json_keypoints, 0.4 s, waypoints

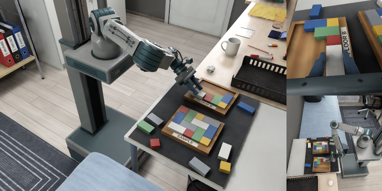R 523 126 63, 81 -6 -59, -7 -100 0, 36. Base. Camera 797 -791 852, -41 62 -67, 84 55 0
{"arm": {"points": [426.5, 132.7, 134.2, 525.1, 153.8, 63.4, 521.1, 97.8, 63.3]}, "base": [0.0, 0.0, 0.000]}

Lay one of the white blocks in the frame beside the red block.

{"arm": {"points": [429.2, 132.7, 125.2, 527.8, 152.4, 54.4, 523.9, 99.1, 54.4]}}
